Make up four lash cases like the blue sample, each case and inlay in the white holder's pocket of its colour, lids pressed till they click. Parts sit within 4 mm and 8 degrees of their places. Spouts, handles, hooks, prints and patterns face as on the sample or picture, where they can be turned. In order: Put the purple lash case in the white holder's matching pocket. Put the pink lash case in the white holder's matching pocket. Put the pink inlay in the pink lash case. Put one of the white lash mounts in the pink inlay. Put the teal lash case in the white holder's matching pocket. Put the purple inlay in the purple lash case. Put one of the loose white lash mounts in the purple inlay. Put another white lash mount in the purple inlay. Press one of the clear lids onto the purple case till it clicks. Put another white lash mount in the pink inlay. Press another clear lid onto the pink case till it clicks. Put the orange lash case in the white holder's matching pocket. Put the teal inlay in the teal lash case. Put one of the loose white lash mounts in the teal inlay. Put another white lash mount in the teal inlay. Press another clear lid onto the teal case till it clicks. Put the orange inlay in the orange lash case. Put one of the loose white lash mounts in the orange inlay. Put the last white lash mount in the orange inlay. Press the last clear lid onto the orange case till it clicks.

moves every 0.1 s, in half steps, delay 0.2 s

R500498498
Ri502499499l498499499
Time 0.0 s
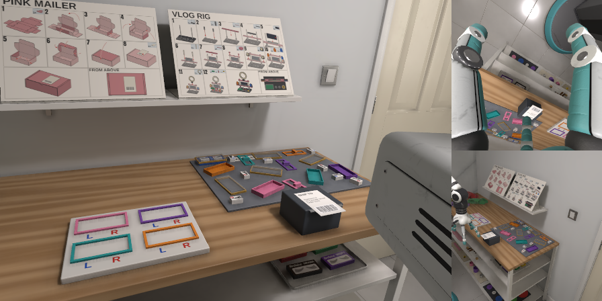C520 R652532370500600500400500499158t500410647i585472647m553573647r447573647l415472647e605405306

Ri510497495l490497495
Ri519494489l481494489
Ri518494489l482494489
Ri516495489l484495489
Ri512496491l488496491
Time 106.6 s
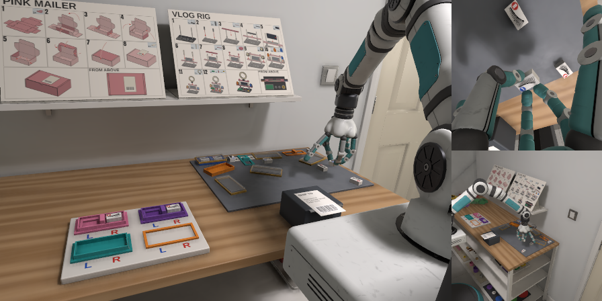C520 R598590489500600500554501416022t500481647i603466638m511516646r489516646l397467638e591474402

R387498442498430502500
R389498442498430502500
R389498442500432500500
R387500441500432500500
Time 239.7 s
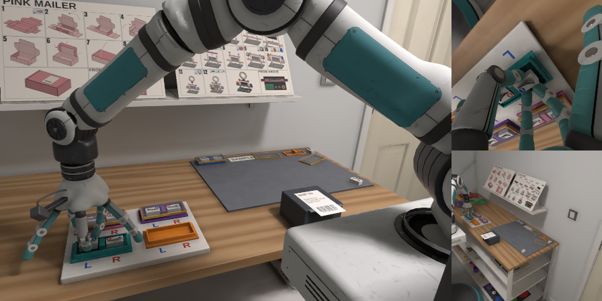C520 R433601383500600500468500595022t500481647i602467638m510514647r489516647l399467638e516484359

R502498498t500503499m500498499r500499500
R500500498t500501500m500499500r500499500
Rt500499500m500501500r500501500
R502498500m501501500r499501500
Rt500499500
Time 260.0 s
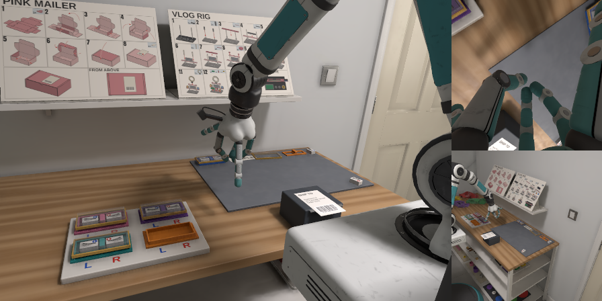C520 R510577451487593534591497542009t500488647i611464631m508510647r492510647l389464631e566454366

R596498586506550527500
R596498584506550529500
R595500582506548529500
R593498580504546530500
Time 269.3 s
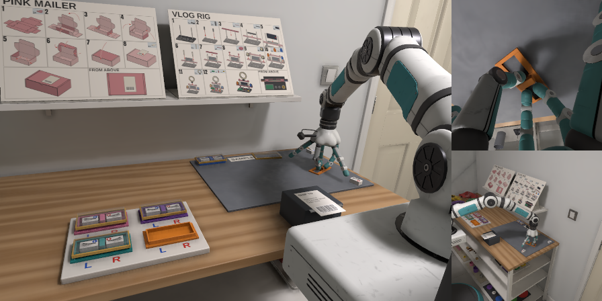C520 R597606513500600500571500570018t500484647i613463629m510514647r489514647l387463629e591501420

R499500496t500501499m499499499r501499499
Rt500505497i498501502m498497497r502498498l503501502
R499500496i496501504m499498498r501499499l505501504
Ri495502505r500498499l505501504
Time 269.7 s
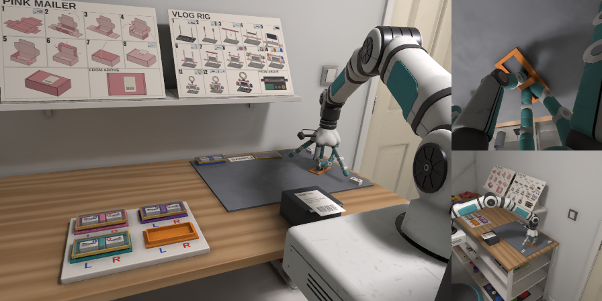C520 R597606513500600500571500570012t500485647i613463629m508511648r492511647l387463629e591501420

Rt500504499i495501504
R500492498r500497499l503501503
R500476498l503501503
R494456493500496500500t500504498i497501502m499496498l504502503
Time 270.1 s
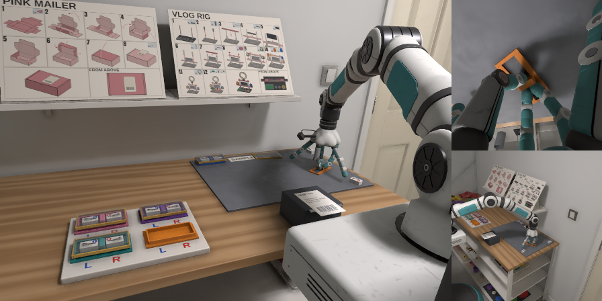C520 R597606512500600500571500570011t500487647i608465633m508512647r492512646l392464633e591500420

R481440479500488500500i496502503l505502504
R461440459500476500500
R433458437502460502500
R415478420502448502500
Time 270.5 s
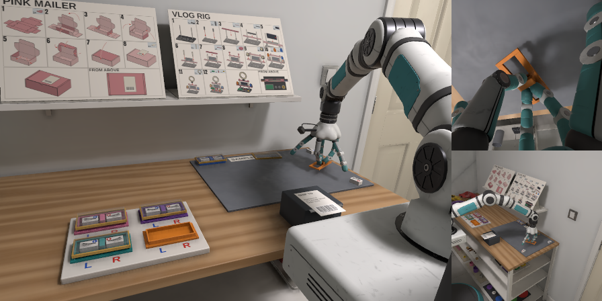C520 R595599511500600500568500573011t500487647i604466636m507512647r492512647l396466636e590495417

R410492413502442502500
R410496413502442502500i499500501m500496499
R410498413502442502500
R410498413502442500500
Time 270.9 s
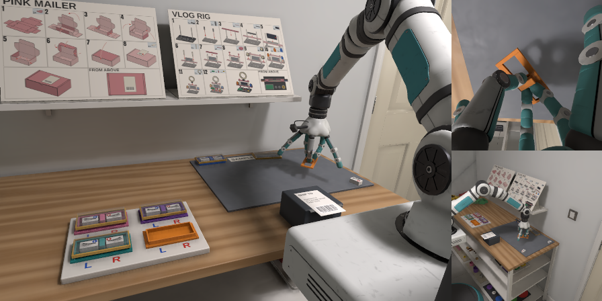C520 R579593496499600502539499592011t500487647i603467637m507511647r492512647l398467638e583479406

R410498413502444500500
R410498413500444502500
R412498413500442502500
R412498415502442502500
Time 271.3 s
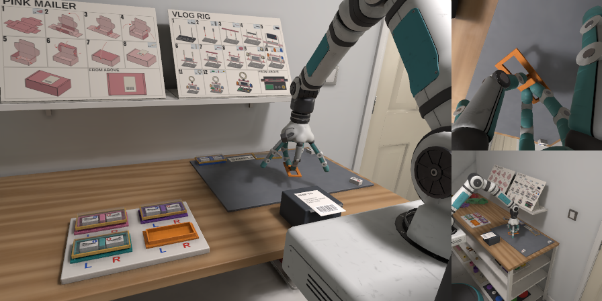C520 R559593477498600503496497600011t500487647i602467638m508511647r492512647l398467638e575468395

R412498415504444499500
R412498415504444499500
R410498413502444502500
R410498415502444502500r499497499
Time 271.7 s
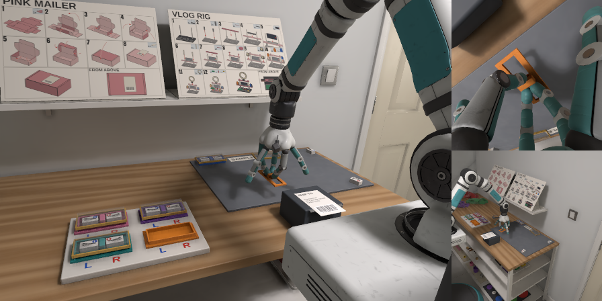C520 R539593459497600504455495589011t500487647i602467638m508511647r492512647l398467638e568462385

R412498415504442499500
R412498415504442499500
R412498415504444499500
R412498415504444499500
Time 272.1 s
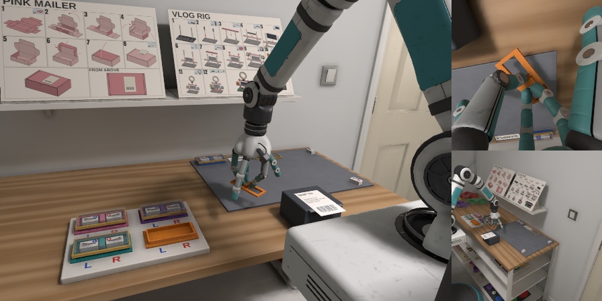C520 R519593441495600506422493562011t500487647i602467638m508511647r492511647l398467638e562459376

R412498415504444499500
R414498414504442499500
R412498415504442499500
R412500415504444499500
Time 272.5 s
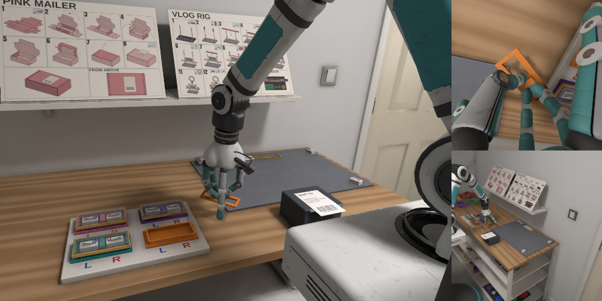C520 R499593422495600507403493524011t500487647i602467638m508511647r492511647l398467638e555458368

R417504418504446499500
R429508429504454499500
R451518451502468500500
R473522471500482502500
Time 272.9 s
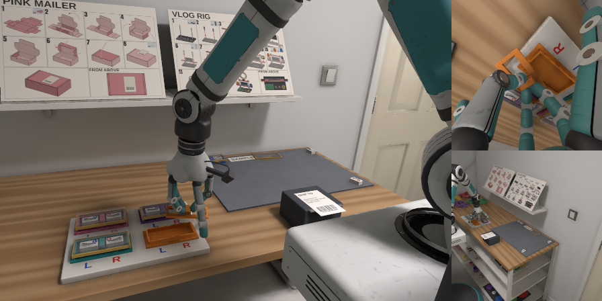C520 R480594404493599508402495482011t500487647i602467638m508511647r492511647l398467638e547460362

R491512488500492502500
hold
hold
hold
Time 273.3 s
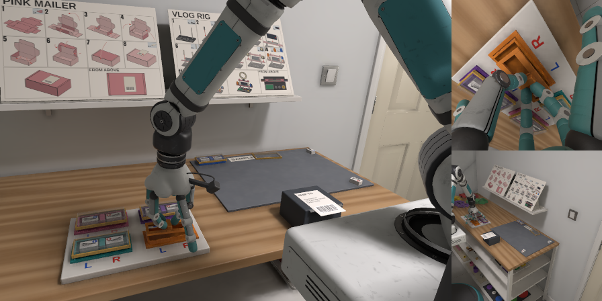C520 R472598397492599508406495466011t500487647i602467638m508511647r491511647l398467638e542462360

hold
R502496502
R505496503
hold
hold
